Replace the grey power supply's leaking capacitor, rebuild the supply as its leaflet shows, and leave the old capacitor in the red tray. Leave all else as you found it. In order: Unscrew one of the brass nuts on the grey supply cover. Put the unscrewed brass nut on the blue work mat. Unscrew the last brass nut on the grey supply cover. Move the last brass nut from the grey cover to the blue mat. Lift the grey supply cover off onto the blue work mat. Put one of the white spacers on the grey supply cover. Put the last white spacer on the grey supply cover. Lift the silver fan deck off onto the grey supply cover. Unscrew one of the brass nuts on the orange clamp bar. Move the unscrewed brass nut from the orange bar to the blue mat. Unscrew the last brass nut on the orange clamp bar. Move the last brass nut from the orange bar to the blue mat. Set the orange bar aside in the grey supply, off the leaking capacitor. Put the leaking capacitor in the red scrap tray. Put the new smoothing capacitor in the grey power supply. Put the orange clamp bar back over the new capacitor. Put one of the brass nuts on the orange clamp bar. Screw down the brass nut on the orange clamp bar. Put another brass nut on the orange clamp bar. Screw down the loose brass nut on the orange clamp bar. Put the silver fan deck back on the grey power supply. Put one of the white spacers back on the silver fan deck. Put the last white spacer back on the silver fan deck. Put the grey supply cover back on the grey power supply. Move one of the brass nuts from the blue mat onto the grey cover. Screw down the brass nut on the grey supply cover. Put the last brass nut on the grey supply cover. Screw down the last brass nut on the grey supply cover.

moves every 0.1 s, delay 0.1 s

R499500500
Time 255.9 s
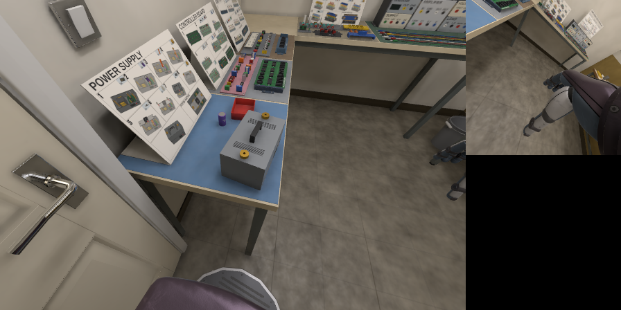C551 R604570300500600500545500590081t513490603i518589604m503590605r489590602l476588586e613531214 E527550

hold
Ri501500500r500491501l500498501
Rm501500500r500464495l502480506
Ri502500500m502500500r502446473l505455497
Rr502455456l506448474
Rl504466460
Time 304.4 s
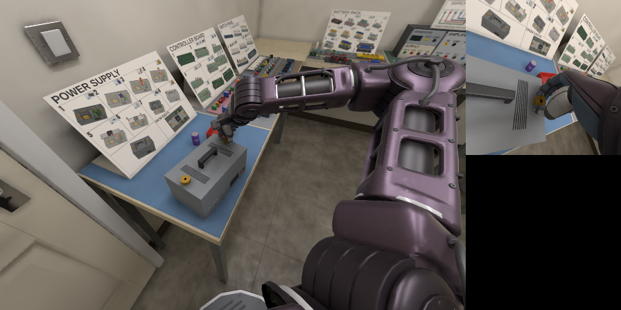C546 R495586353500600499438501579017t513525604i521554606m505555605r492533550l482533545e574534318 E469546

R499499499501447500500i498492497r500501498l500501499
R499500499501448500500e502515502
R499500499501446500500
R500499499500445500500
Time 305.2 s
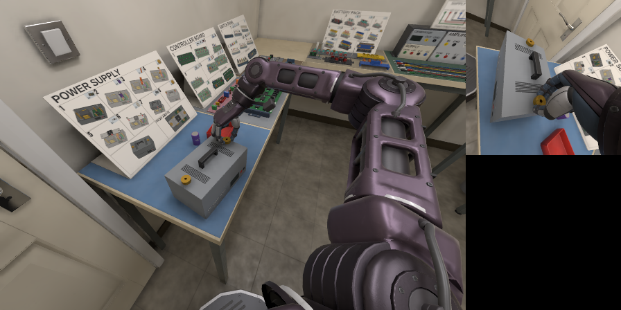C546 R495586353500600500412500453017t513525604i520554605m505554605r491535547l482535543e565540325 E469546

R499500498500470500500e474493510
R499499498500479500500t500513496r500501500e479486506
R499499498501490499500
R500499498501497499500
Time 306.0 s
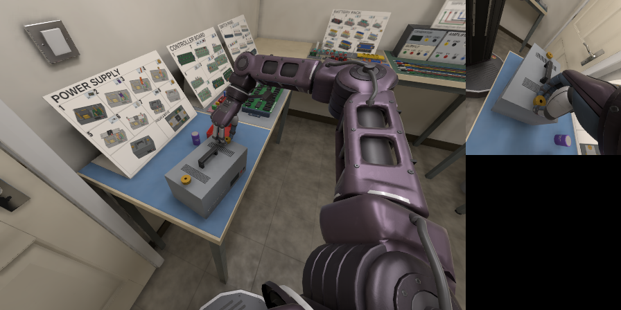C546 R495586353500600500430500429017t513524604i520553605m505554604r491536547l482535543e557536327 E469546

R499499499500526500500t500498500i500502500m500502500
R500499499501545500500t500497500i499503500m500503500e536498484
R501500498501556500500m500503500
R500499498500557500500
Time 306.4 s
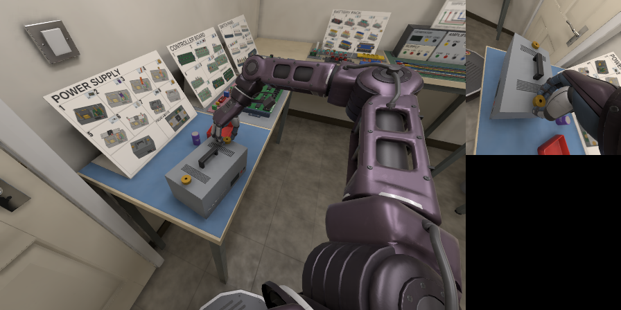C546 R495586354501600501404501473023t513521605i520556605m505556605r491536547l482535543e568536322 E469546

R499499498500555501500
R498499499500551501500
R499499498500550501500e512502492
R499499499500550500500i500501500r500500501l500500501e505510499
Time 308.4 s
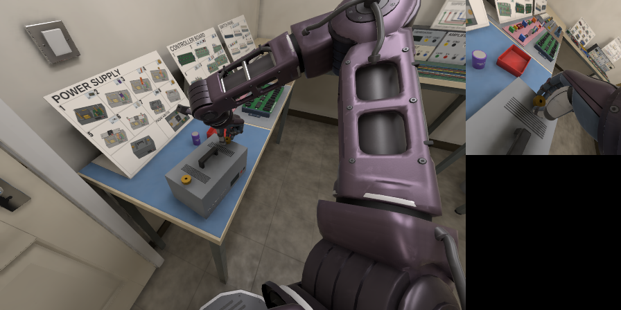C546 R495586354500600500547500588020t513523605i520555606m505555606r492534555l482533549e544513322 E469546

Rt500502499i499498499m500498499e497494496
Rt501508498i499496499m500496498r500500499l500500499
R499499498500498500500t501514496i499494498m500494497r500500497l500500498
R499499498500490500500t501516496i499492498m500493497
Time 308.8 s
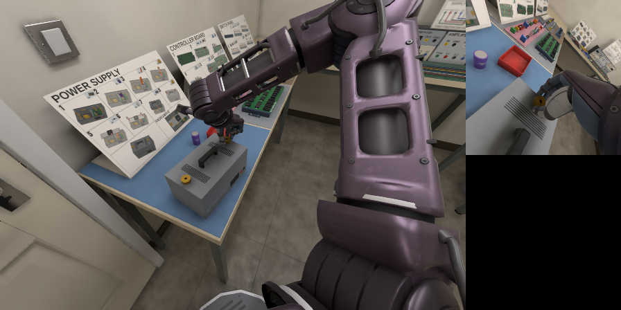C546 R495585354500600500545500589018t513524604i520554606m505554606r492534554l482533549e543510320 E469546

R500499498500479500500l501500498
R500499499500465500500i499492497m500492497r500500498l501500498e538514499
R499500498500454500500r500500498e554533501
R499500498500447500500r500500498l500500498e562551500
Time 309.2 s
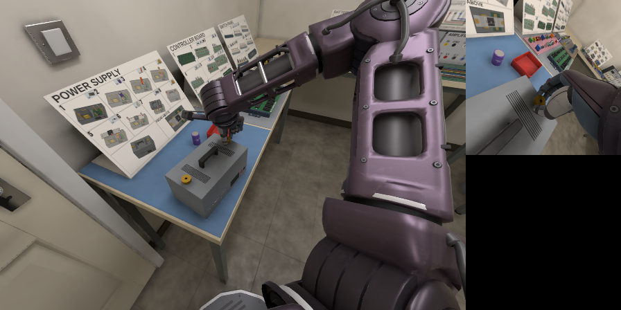C546 R495586354500600500504500600016t513525604i521553605m505554606r492534552l483533547e557516320 E469546

R499499499500446500500e558559497
R500499499500446500500r500500498l500500498e546550492
R500499499500445500500
R500500499501446501500
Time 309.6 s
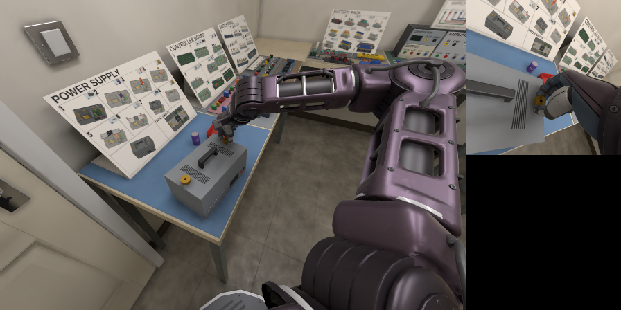C546 R495586353501600499443501582016t513525605i521553605m505554606r492534550l482533545e572532319 E469546

R499499499501447501500r500501498l500501499
R500499499501447500500
R499500499500446500500
R499500499500445500500
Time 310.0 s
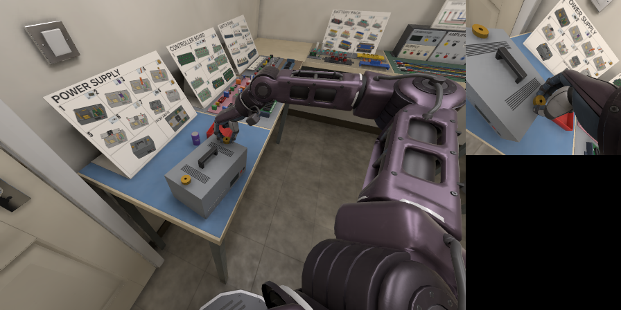C546 R495586354501600500403501524016t513525605i521553605m505554606r492534548l482534544e576538318 E469546

R499499499500445501500
R499499498500451501500
R499499498500460501500e474500513
R499499498501468500500
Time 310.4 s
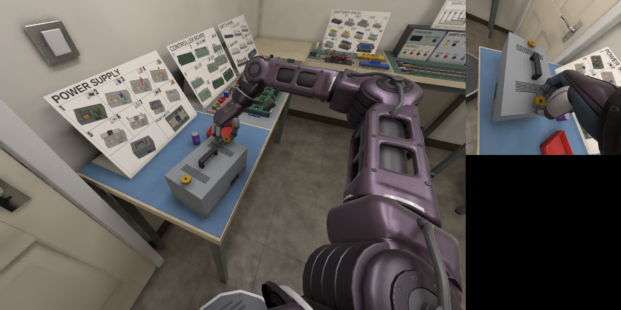C546 R495586353500600499413499451016t513524605i521553605m505553606r492535548l482534544e564540325 E469546

R499500498501471500500e475490509
R499500498500480500500e481487505
hold
hold
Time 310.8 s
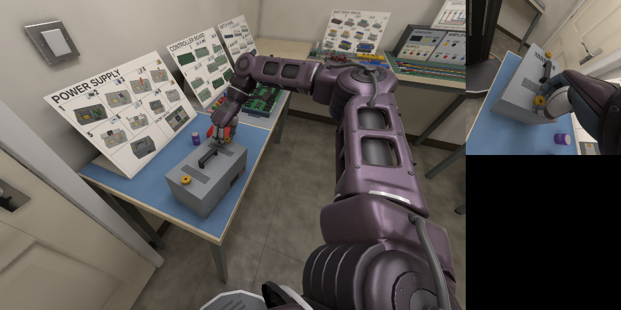C546 R495586353499600499429499429016t513524605i521553605m505553605r492535548l482534544e557537327 E469546

hold
R500499499501502499500t500509497i499496499m500496498
R500499499501507499500t500502500i500499500m500499500
R500499499500525500500t500498500i500502500m500502500
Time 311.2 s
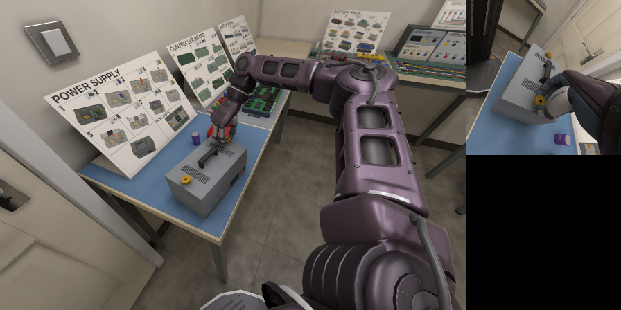C546 R495586354500600500427500432017t513524605i521553605m505553605r492535548l482534544e558536327 E469546

R500499499500542500500t500496500i500504500m500504500e535499484
R501500499500552500500t500497500
R500499498500554500500
R499499498500554501500m500502500
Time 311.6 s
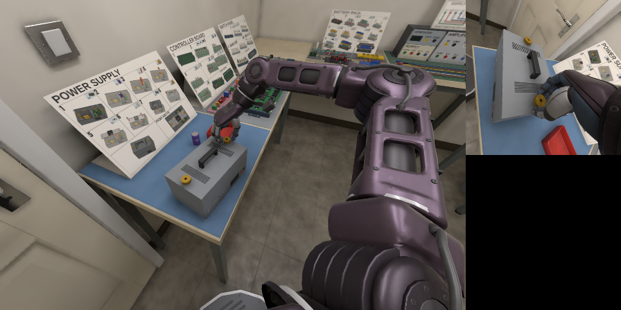C546 R495586354501600500401501488025t513520605i521557605m505557605r492535548l482534544e571536321 E469546

R498499498500552501500m500501500r500500502l500500501
R498499498500549501500e513500491
R499499499500548500500t500501500i499501500r500499505l500499504
R500499500500550500500r500499503
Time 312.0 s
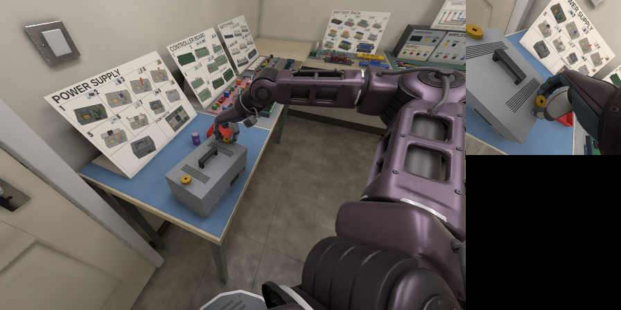C546 R495586353501600500415501553026t513519605i521557605m505558606r492534550l482534545e576535317 E469546

R499499500500553500500
R498499500501555500500r500500502
R498499501501556500500l500500501
R499499501501545500500l500500501
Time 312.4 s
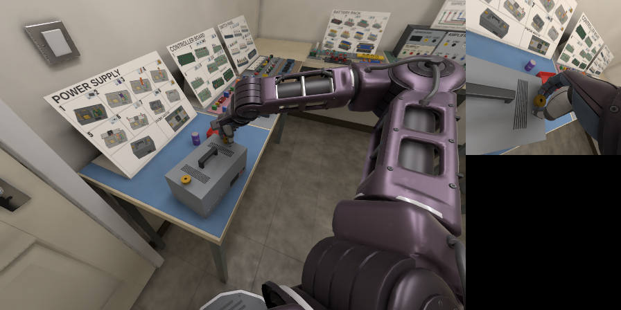C546 R495586353500600500473500596025t513520605i520558605m505558606r492533553l482533548e568530321 E469546

R499499500501524500500r500500502l500500501
R500500499500508500500l501500501
hold
Rl500500501
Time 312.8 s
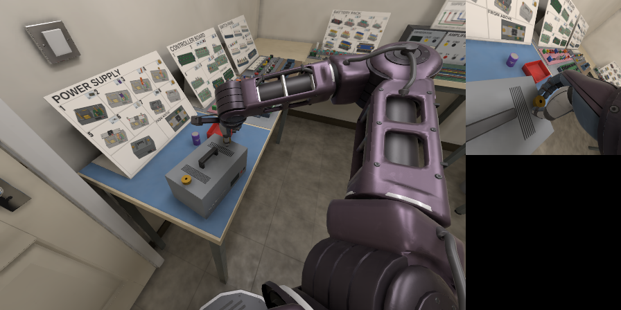C546 R495586354500600500494500600025t513520605i520558605m505558606r492533555l482533549e563528323 E469546

Rt499507500i500495500m500494500l500500501
R499499499500499500500
Rt500507500i500495500m500494500
R500500499500498500500t501505499i500499500m500498499
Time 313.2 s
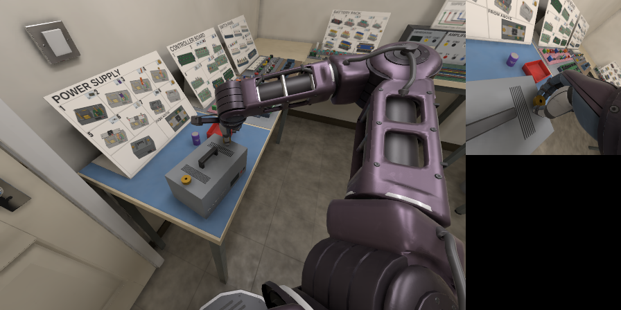C546 R495585354500600500494500600019t512523606i520555606m505555606r492533555l482533550e563528323 E469546

Rt501512496i499496498m500495497r500501499l500500499
R499500499500498500500t502519493i499492497m500492496r500500497l500500498
R499499499500497500500t502520493i499491497m500491496l501500498
R499499499500487500500l501500498
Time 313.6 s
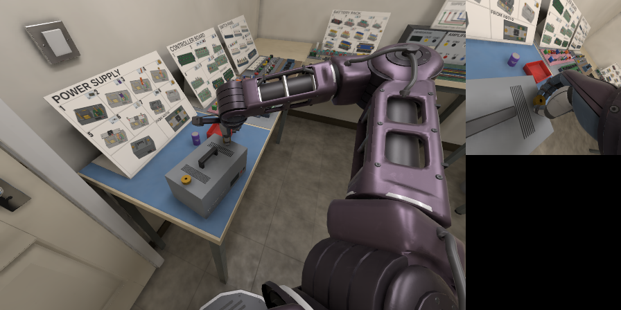C546 R495586354500600500491500600017t513525605i520555605m505554605r492534553l482533548e564528323 E469546

R499499500500474500500r500500498l501500498e521506491
R499499499500459500500r500500498e531518488
R499499499500449500500r500500498l500500498
R499499499500445500500
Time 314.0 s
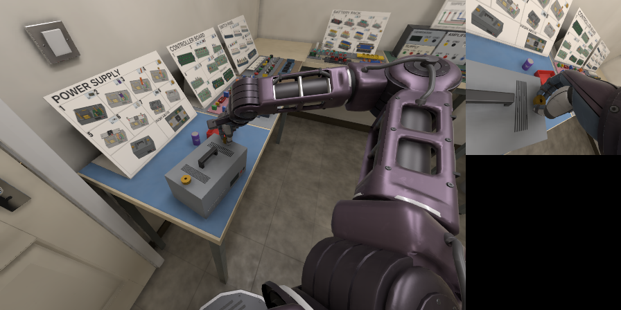C546 R495586353501600499444501583016t513525605i520554605m505554605r492533551l483533546e573534319 E469546

R499499499501446500500r500500498l500500498
R499499499501447501500
R499499499501447501500
R499498499500445500500r499501498l500501499
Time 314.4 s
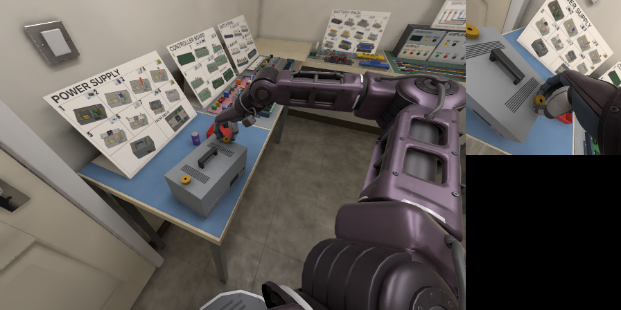C546 R495586354500600500403500526016t514525605i520554605m505554605r492533549l482533545e576538318 E469546

R499498499500442500500
R499498499500446501500
R498499498500456501500
R499499498500466500500t500519494r500501499l500501499
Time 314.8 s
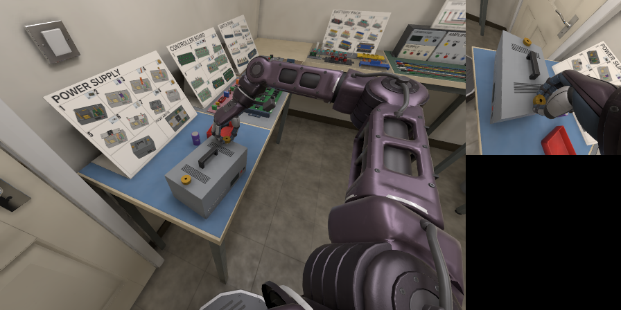C546 R495585354500600500410500457016t514525605i521554605m505554605r491534548l482534544e566540324 E469546

R499499498500471500500e476495510
R500500498500474500500e476483507
R499499498501483500500
hold
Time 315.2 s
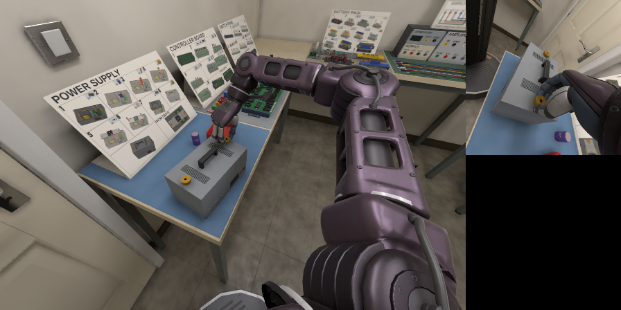C546 R495585353500600500429499429016t513525605i520554605m505554605r492535547l482535543e557537327 E469546

Rt502519493r500501500
hold
R499499499
R499495499500501500500e499494499
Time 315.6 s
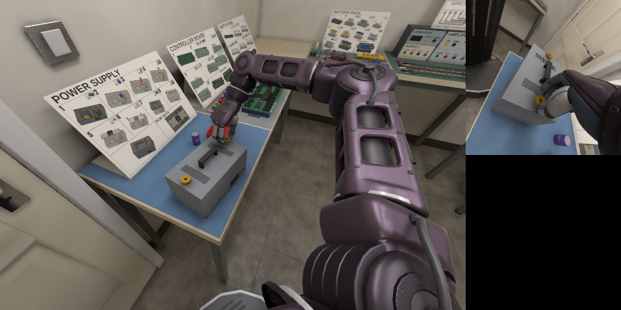C546 R495585353500600500430500429016t513525605i520554605m505554605r492536547l482535543e557536327 E469546

R500488499e498485497
R501488503500506500500e501486496
R503494508500514500500
R506502516500525499500
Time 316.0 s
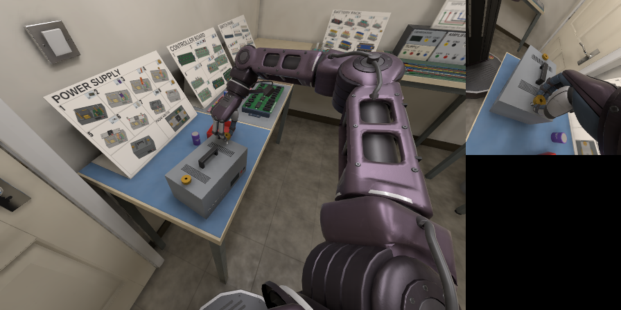C546 R495582355500600500426500433016t513526605i520554605m505554605r492536547l482535543e557532327 E469546

R509507523500535499500
R510511527501542500500e524516494
R511516529501544500500e524515492
R511519529501545500500
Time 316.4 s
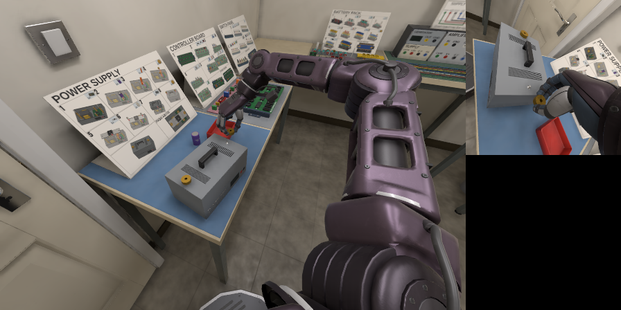C546 R499586366500600500402500482016t513526605i520554605m505554605r492536547l482535543e565536324 E469546

R510521529501545500500e515509494
R510523529501545500500e511509496
R511524530501545500500e507510498
R510523530501545500500e501509501
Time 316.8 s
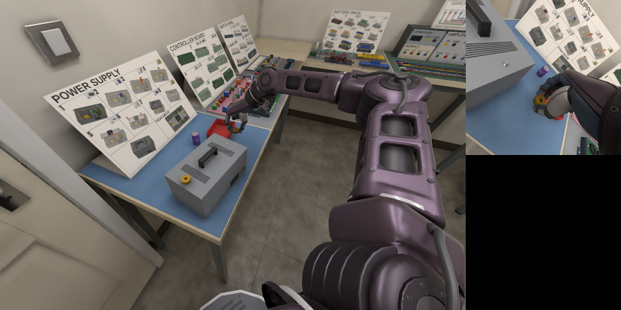C546 R503595378501600499409501542016t513526605i520554605m505554605r492536547l482535543e569540322 E469546

R510523529501545500500e496510504
R510523529501545500500e490509507
R510523529501545500500e485510509
R508521526501540500500e480509511
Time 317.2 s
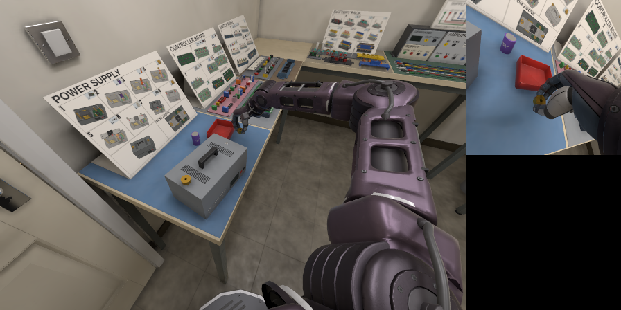C546 R507605390500600499450501587016t513526605i520554605m505554605r492536547l482535543e566543325 E469546

R507517522501534500500e479505510
R505515515501524499500
R503514508501514499500
R501514503501506499500
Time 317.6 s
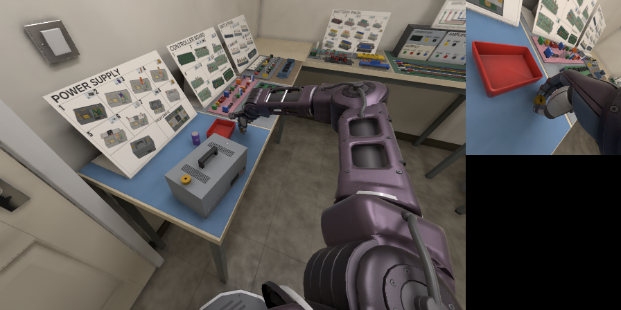C546 R510610396500600499482500598016t513526605i521554605m505554605r492536547l482535543e560544327 E469546

R500511500
R499507499
hold
hold
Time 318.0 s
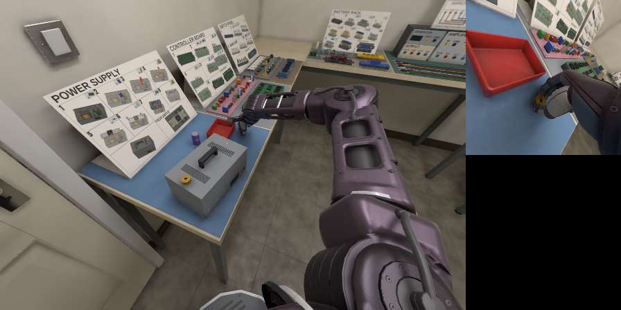C546 R510614397500600500485500599016t513526605i520554605m505554605r492536547l482535543e558547328 E469546

hold
R500500499
Rt501517494
Rt500508498i499496499m500496499
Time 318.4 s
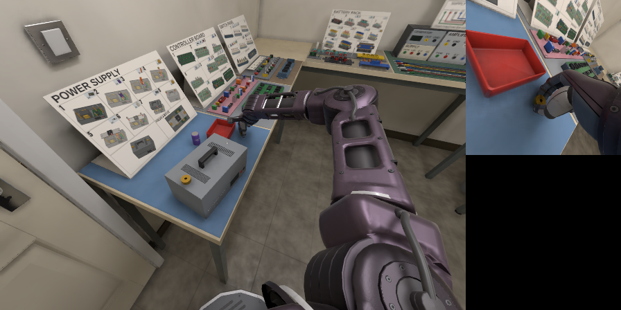C546 R510615397500600500485500599016t513526605i520554605m505554605r492536547l482535543e558547328 E469546

Rt500499500i500501500m500501500
Rt500498500i500503500m500502500
Rt500496500i500505500m500504500
R499494499m500504500
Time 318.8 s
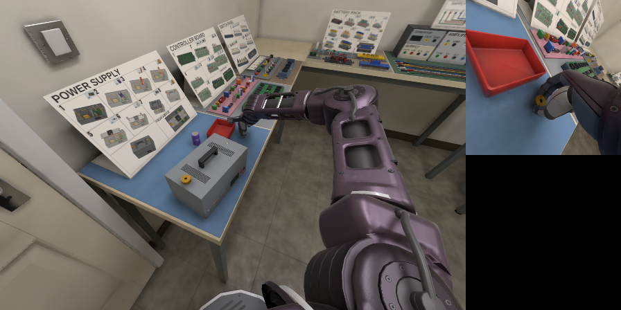C546 R510615397500600500485500599021t513523605i521557605m505557605r492536547l482535543e558547328 E469546

R499485499t500497500i500502500
R497477493500502500500t500497500m500501500r500500503l501498502
R493474485500506500500t500498500r500499503l501498503
R488471475500511500500r500498506l500499504
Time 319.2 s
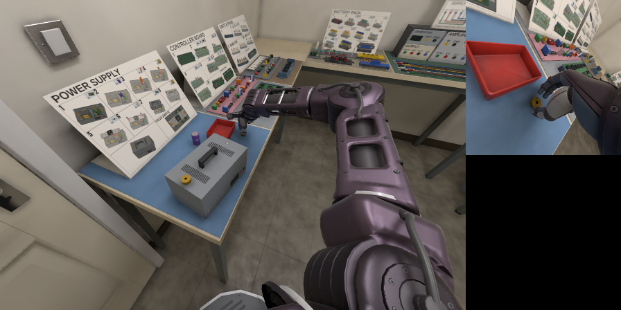C546 R509608395500600500488500599027t513519605i521559605m505559605r492535549l482533544e560544327 E469546

R482468466500515500500r500499503l500499503
R479466459500518500500r500500503e497479498
R478465457500519500500r500500502l500500501e492477499
R478466456499520500500r500499502l500500501e486472499
